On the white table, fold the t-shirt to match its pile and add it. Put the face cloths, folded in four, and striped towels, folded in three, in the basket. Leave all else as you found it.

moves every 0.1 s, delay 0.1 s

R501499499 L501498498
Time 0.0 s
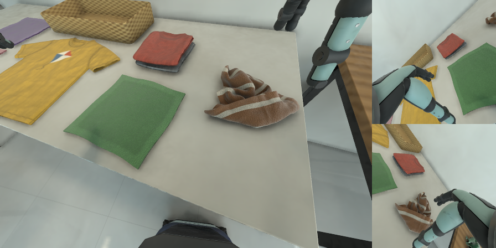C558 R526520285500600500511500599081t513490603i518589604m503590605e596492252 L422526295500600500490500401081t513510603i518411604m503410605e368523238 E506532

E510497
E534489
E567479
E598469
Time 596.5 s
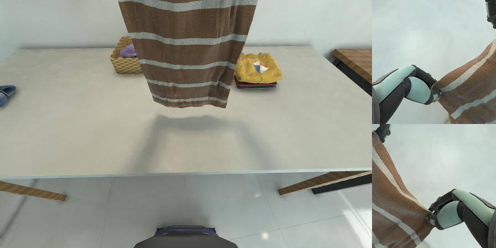C554 R523489330494583555492444583000t514535602i518549605m504548604e585514283 L473485330505583556491556418000t515463603i518452605m504455603e410508280 E500534

hold
hold
hold
hold
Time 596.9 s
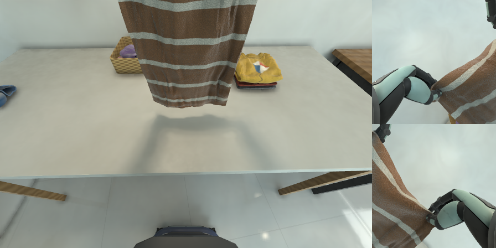C554 R523489330494583555492444583000t514535602i518549605m504548604e585514283 L473485330505583556491556418000t515463603i518452605m504455603e410508280 E500534

hold
hold
hold
hold
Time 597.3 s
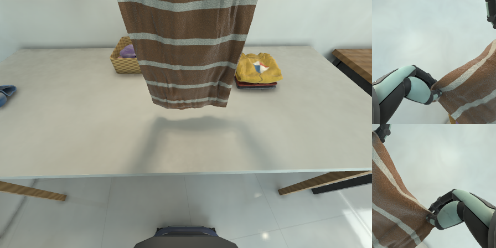C554 R523489330494583555492444583000t514535602i518549605m504548604e585514283 L473485330505583556491556418000t515463603i518452605m504455603e410508280 E500534

hold
hold
hold
hold
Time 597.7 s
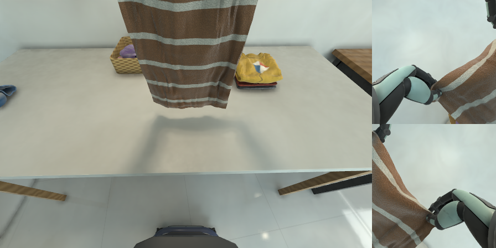C554 R523489330494583555492444583000t514535602i518549605m504548604e585514283 L473485330505583556491556418000t515463603i518452605m504455603e410508280 E500534

hold
hold
hold
hold
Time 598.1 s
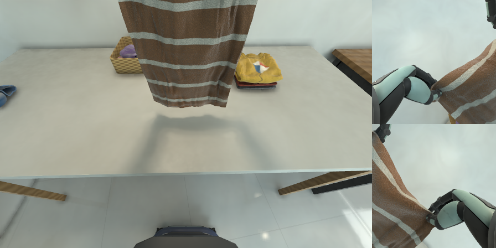C554 R523489330494583555492444583000t514535602i518549605m504548604e585514283 L473485330505583556491556418000t515463603i518452605m504455603e410508280 E500534

hold
hold
hold
hold
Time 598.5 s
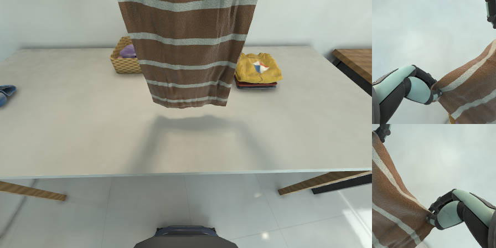C554 R523489330494583555492444583000t514535602i518549605m504548604e585514283 L473485330505583556491556418000t515463603i518452605m504455603e410508280 E500534

hold
hold
hold
hold
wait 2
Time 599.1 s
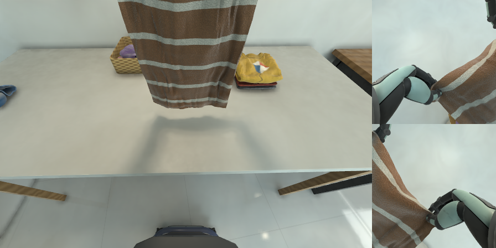C554 R523489330494583555492444583000t514535602i518549605m504548604e585514283 L473485330505583556491556418000t515463603i518452605m504455603e410508280 E500534

hold
hold
hold
R500498496 L500498495
R500499492499500499500 L500499492499500500500
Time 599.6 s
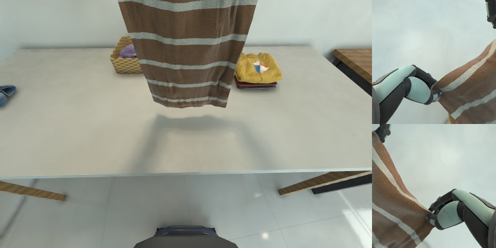C554 R523489330494583555492444583000t514535602i518549605m504548604e585513283 L473485329505583556491556418000t515463603i518452605m504455603e410507280 E500534

R500499487498500499500 L500499487498500500500
R500500484498500500500 L500500484497500500500
R501501481497500500500 L500501481497500500500
R501503480496500499500 L500503480496500500500
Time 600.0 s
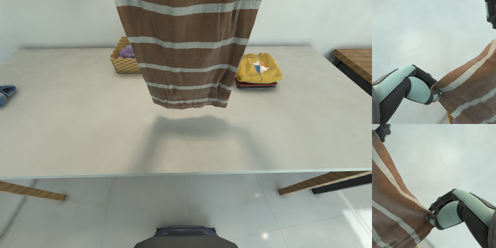C554 R524490325494584553491446584000t514535602i518549605m504548604e586511281 L473486324505584554492554416000t515463603i518452605m504455603e409506278 E500534

R501504480497500499500 L500504480496500500500
R500505480497500499500 L500505480496500500500e497497496
R500506481496500500500 L500506481496500500500
R500507482496500500500 L500506482496500500500
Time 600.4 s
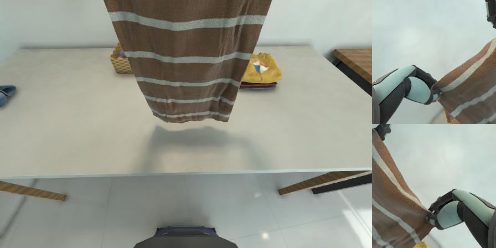C554 R524493316495587549491451587001t514535602i518549605m504548604e590507277 L473488316505587549492549413000t515463603i518452605m504455603e407503275 E500534

R500507484496500499500 L500507484496500500500
R500507487497500499500 L500508487497500500500
R500506490498500500500 L500507491498500501500
R500505493498500500500 L500504493498500501500
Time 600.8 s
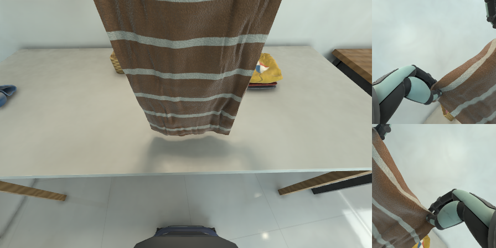C554 R524497310496589545491455589001t514535602i518549605m504548604e592505274 L473493310505589545492545411000t515464603i518452605m504455603e404501272 E500534

L500501496
R500499498
hold
hold
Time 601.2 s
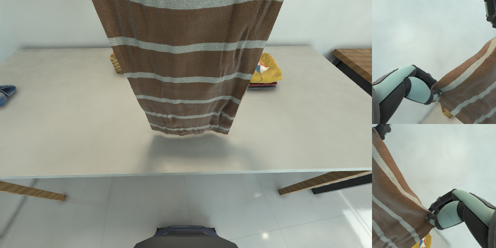C554 R524498309496590544491456589001t514535602i518549605m504548604e593504273 L472494309504590543491544410000t515464603i518452605m504455603e404500271 E500534

hold
hold
hold
hold
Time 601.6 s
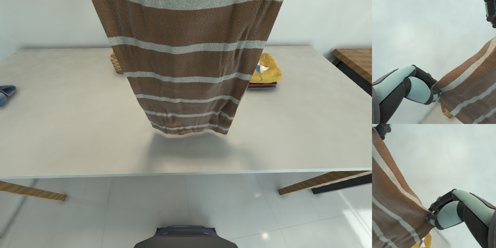C554 R524498309496590544491456589001t514535602i518549605m504548604e593504273 L472494309504590543491544410000t515464603i518452605m504455603e404500271 E500534

hold
R500502501 L500503501
R500507504 L500507504
R500512508e500517511 L500512508
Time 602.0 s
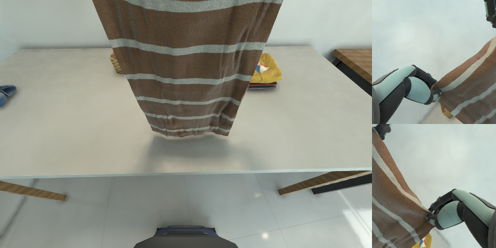C554 R524500310496590544491456589001t514535602i518549605m504548604e593506274 L472495310504590543491544410000t515464603i518452605m504455603e403502272 E500534

R499516512 L500516512
R499520516 L500520516
R500521518499500501500 L500522518
R500521519 L500522519e501525515
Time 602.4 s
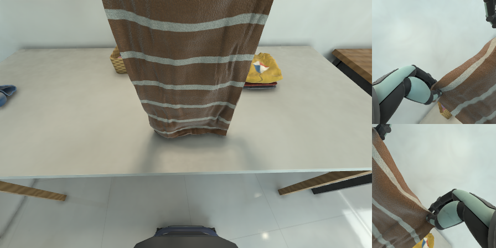C554 R524507316496590543491457590001t514535602i518549605m504548604e593512278 L472503316504590543491543410000t515464603i518452605m504455603e402506274 E500534

R500521520 L500521520e501525514
R500521521 L500520521e500524512
R500520521 L500519522
R500519521 L500518523
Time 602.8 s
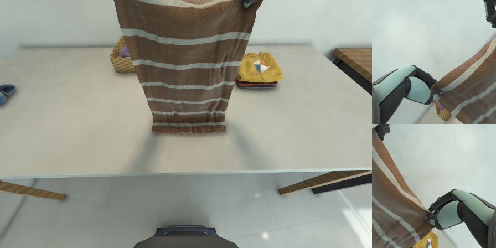C554 R524518327495590542491457590001t514535602i518549605m504548604e593524283 L473513327504590543491543410000t515464603i518452605m504455603e402518280 E500534

R500518521 L500518522
R500518522 L500519522
R500519522 L500519523
R500519522501500500500 L500519523
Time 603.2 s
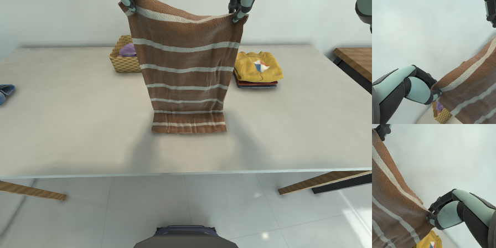C554 R524527337495590542491457590001t514535602i518549605m504548604e592534285 L473523338504590543491543410000t515464603i518452605m504455603e403526284 E500534

R500519522502500500500 L500519522501500499500
R500519521 L499518522502500499500
R499519521502500500500 L500518522502500500500
R500518521 L500519522502500500500
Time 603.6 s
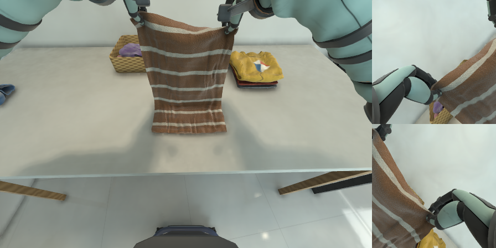C554 R524536347495590544491455589001t514535602i518549605m504548604e591542287 L473532348505590544491545411000t515464603i518452605m504455603e404535286 E500534

R500518522502500500500 L500519522502500500500
R500518522 L500518522502500500500
R500518522502500500500 L500518523
R500518522 L500518523502500500500
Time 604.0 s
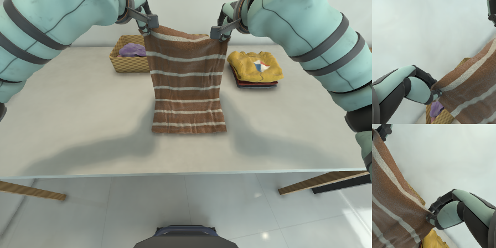C554 R524545358495589546491454588001t514535602i518549605m504548604e589549288 L473541359505589546491546412000t515464603i518452605m504455603e406541288 E500534

R500518522502500500500 L500518523
R500517523 L500517523502500499500
R500517523502500501500 L499516523503500499500
R500516523503500501500 L500516524503500500500
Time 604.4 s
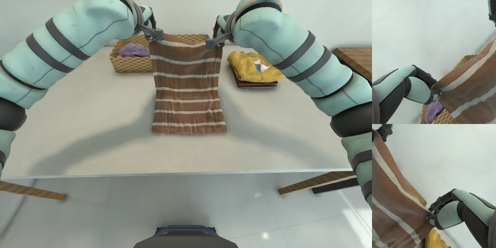C554 R524553369495588548491452587001t514535602i518549605m504548604e586554288 L472549370505587549492549413000t515463603i518452605m504455603e410547289 E500534

R500515523504500500500 L500517524503500500500
R500516523504500500500 L500516524504500500500
R500516523503500500500 L500515524
R500515523503500501500 L499515525503500499500
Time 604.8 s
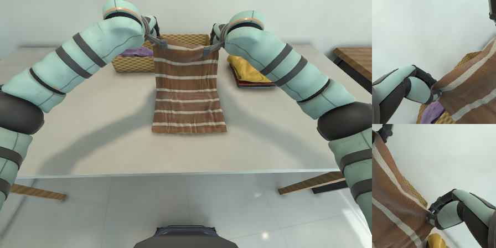C554 R524560379495586551491448585000t514535602i518549605m504548604e583557289 L472556380505585552492552415000t515463603i518452605m504455603e413550290 E500534

R500514523503500501500 L500515524504500499500
R500513521503500500500 L500513521
R500510519503500500500 L500510519502500500500
R500507513 L500507514502500500500
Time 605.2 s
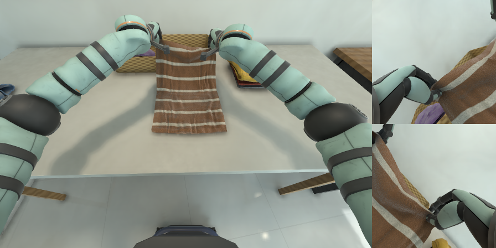C555 R524567390494583555491445583000t514535602i518549605m504548604e576559291 L472564392506584555492555417000t515463603i518452605m504455603e421553292 E500534

R500504508 L500504508502500500500
R500501503501500500500 L500501503
hold
L500498498
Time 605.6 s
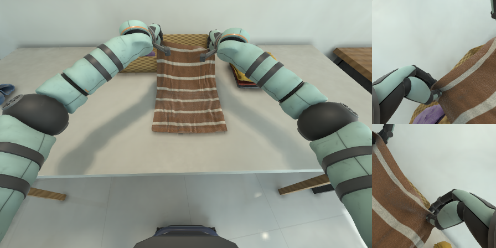C554 R524569393494583556491444582000t514535602i518549605m504548604e574559291 L473565395506583556492556418000t515463603i518452605m504455603e423554293 E500534

hold
R500498499
hold
Le502492500
Le500483501
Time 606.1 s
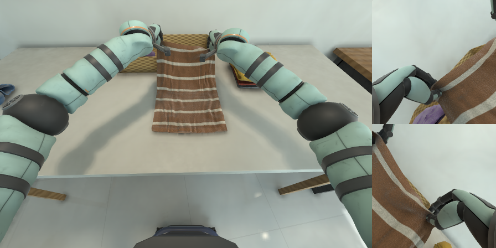C554 R524569393494583556491444582000t514535602i518549605m504548604e574559291 L472566395505583556492556418000t515463603i518452605m504455603e423553293 E500534

L501497498e500479501
Le501479501
Le502479501
L499498498e503483500
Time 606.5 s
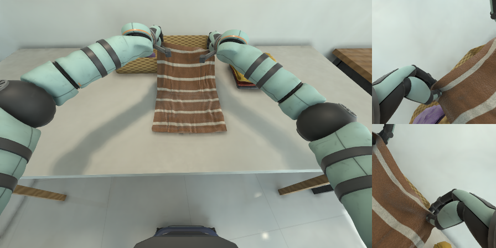C554 R524570394494583556491444582000t514535602i518549605m504548604e574559291 L473566396505582556492557418000t515463603i518452605m504455603e421544293 E500534

L499498498e504491500
hold
hold
hold
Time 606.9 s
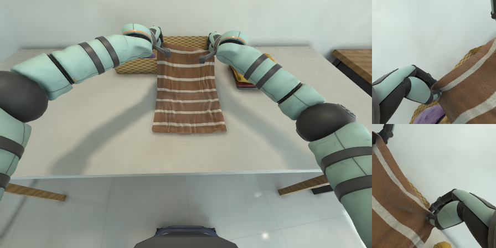C554 R524570394494583556491444582000t514535602i518549605m504548604e573559292 L472566396506583556492556418000t515463603i518452605m504455603e421541293 E500534

hold
hold
hold
Re499496501
Re502487502
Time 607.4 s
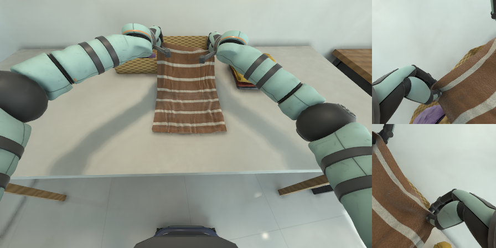C554 R523570394494583556491444582000t514535602i518549605m504548604e573559292 L472566396506583556492556418000t515463603i518452605m504455603e421541293 E500534

R500497499e503480503
Re502477502
Re500477502
Re499476501
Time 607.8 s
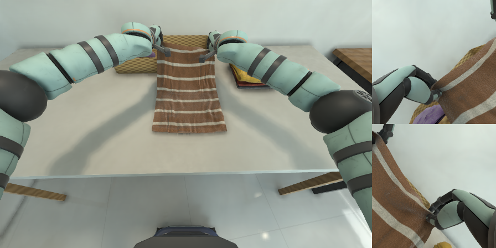C554 R523570394494583556491444582000t514535602i518549605m504548604e576552292 L472566396506583556492556418000t515463603i518452605m504455603e421541293 E500534

Re497482501
hold
hold
hold
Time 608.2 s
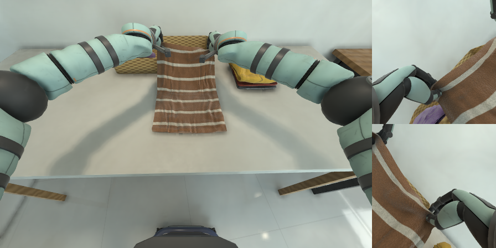C554 R524570394494583556491444582000t514535602i518549605m504548604e576544292 L472566396506583556492556418000t515463603i518452605m504455603e421541293 E500534

hold
hold
R500498494 L500498494
R501498490 L501498489
R502498486499500500500 L502498484499500500500
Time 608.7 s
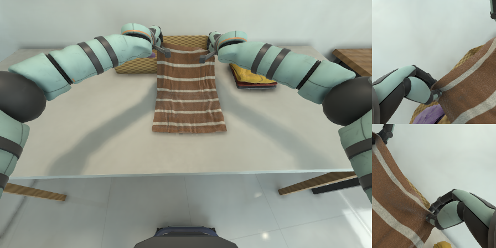C554 R524570392494583556491444582000t514535602i518549605m504548604e577544292 L472566394505583556492556418000t515463603i518452605m504455603e420541293 E500534

R502499483 L502499480498500500500
R502500480498500500500 L502499477498500500500
R502500478497500500500e512497496 L502499475497500500500
R501501477e511497496 L502500474497501500500e489497496
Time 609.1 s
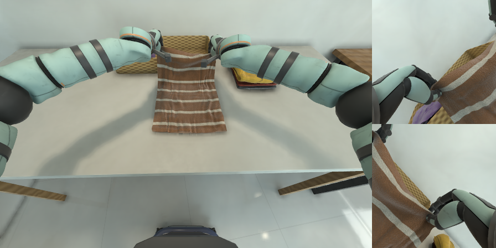C554 R524570384494585553491447584000t514535602i518549605m504548604e584543290 L474566384505584553492554416000t515463603i518452605m504455603e413541291 E500534

R501503478498500500500 L501502474497500501500e489497495
R501505479497500500500 L500505474e490500496
R500508479497500500500 L500509475497500500500
R499510479497500500500 L500511477
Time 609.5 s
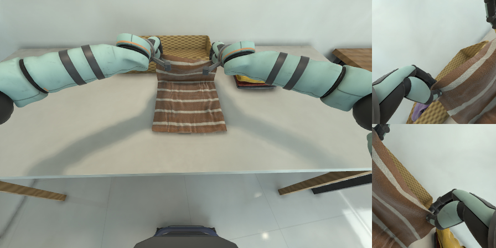C554 R525573374494586550491449586000t514535602i518549605m504548604e590543287 L474569373505586550492551414000t515463603i518452605m504455603e407540288 E500534

R500511480497500499500 L500512478497500500500
R500512482497500499500 L501514478497500500500
R500512483497500500500 L500515479497500500500
R500514484497500500500 L500516480497500501500
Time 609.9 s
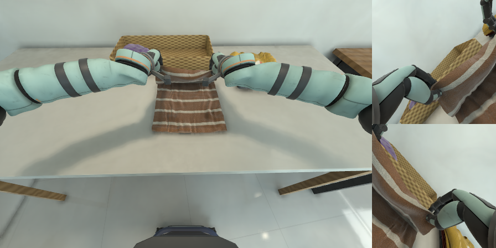C554 R525579366495588547491453588001t514535602i518549605m504548604e593546286 L474576364505588547492547412000t515463603i518452605m504455603e404543286 E500534

R500515485e502505498 L500518481497500501500
R500515487498500500500 L500518483497500500500
R500515488498500500500 L500519485
R500514489 L500518488
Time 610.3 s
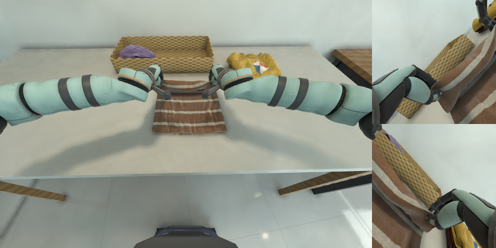C554 R525587361495590544491456589001t514535602i518549605m504548604e595549285 L474585357504590544491544411000t515464603i518452605m504455603e402547285 E500534

R500512492 L501516490e500508500
R500509494 L501512493
R500505495 L500508495
R500501497 L500503496
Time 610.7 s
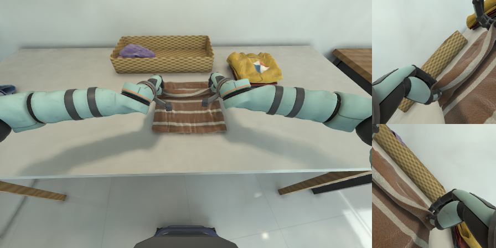C554 R525592358495590544491456589001t514535602i518549605m504548604e595552284 L474591354505590544491544411000t515464603i518452605m504455603e401550285 E500534

L500500498
hold
R500499499
hold
R500498499 L500497499
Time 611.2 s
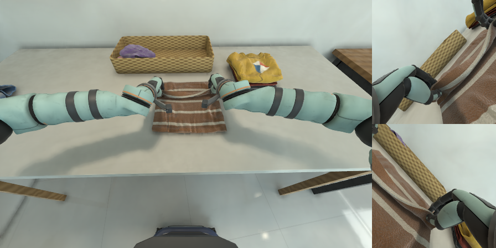C554 R525592358495590544491456589001t514535602i518549605m504548604e595552284 L474592354505590544491544411000t515464603i518452605m504455603e401550285 E500534

R500496500 L500495500
R501493501500500499500 L501492501
R501491502 L501489504
R501490504 L501487506
